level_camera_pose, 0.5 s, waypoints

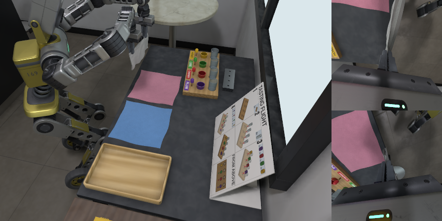R -176 713 1102, 0 100 0, -94 0 34, 2. L -114 713 1273, 0 100 -1, -94 0 34, 2. Base. Camera 1665, 1 73 68, 100 -1 0
R456678526500600500406500534002 L471678568500600499406500534002 B500500500

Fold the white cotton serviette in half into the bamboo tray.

R456678525500600500406500534002 L472678568500600499406500534001 B499500387
